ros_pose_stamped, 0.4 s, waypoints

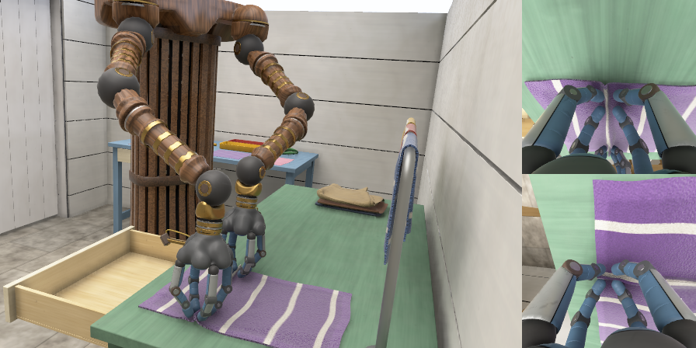R 843 -350 822, 10 -14 -99, 17 98 -12, 25, tips 0 -23 179, 21 -1 178, -1 22 178, -22 0 179. L 710 -161 821, 10 -14 -99, 17 98 -12, 29, tips 0 24 177, 23 -1 176, 0 -24 176, -24 0 176. Base. Camera 1603 -758 1343, -79 58 -22, 58 81 7
right_pose: {position: {x: 0.8427, y: -0.3496, z: 0.8221}, orientation: {x: 0.083, y: 0.993, z: -0.065, w: 0.056}}
right_gripper: {position: 0.0247}
right_thumb: {thumb_x: 0.0000, thumb_y: -0.0225, thumb_z: 0.1789}
right_index: {index_x: 0.0210, index_y: -0.0012, index_z: 0.1784}
right_middle: {middle_x: -0.0008, middle_y: 0.0218, middle_z: 0.1784}
right_ring: {ring_x: -0.0223, ring_y: -0.0002, ring_z: 0.1787}
left_pose: {position: {x: 0.7100, y: -0.1615, z: 0.8209}, orientation: {x: 0.084, y: 0.993, z: -0.066, w: 0.055}}
left_gripper: {position: 0.0286}
left_thumb: {thumb_x: 0.0000, thumb_y: 0.0244, thumb_z: 0.1765}
left_index: {index_x: 0.0229, index_y: -0.0010, index_z: 0.1760}
left_middle: {middle_x: 0.0000, middle_y: -0.0239, middle_z: 0.1763}
left_ring: {ring_x: -0.0237, ring_y: -0.0002, ring_z: 0.1761}
base: {forward: 0.0000, left: 0.0000, turn_left: 0.000}

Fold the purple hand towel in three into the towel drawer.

right_pose: {position: {x: 0.8406, y: -0.3475, z: 0.8205}, orientation: {x: 0.083, y: 0.993, z: -0.065, w: 0.056}}
right_gripper: {position: 0.0135}
right_thumb: {thumb_x: 0.0000, thumb_y: -0.0160, thumb_z: 0.1779}
right_index: {index_x: 0.0153, index_y: 0.0002, index_z: 0.1773}
right_middle: {middle_x: -0.0001, middle_y: 0.0159, middle_z: 0.1773}
right_ring: {ring_x: -0.0158, ring_y: -0.0002, ring_z: 0.1773}
left_pose: {position: {x: 0.7081, y: -0.1597, z: 0.8197}, orientation: {x: 0.084, y: 0.993, z: -0.066, w: 0.055}}
left_gripper: {position: 0.0295}
left_thumb: {thumb_x: 0.0000, thumb_y: 0.0251, thumb_z: 0.1764}
left_index: {index_x: 0.0235, index_y: 0.0002, index_z: 0.1759}
left_middle: {middle_x: 0.0000, middle_y: -0.0234, middle_z: 0.1759}
left_ring: {ring_x: -0.0233, ring_y: -0.0002, ring_z: 0.1760}
base: {forward: -0.0001, left: 0.0000, turn_left: 0.000}
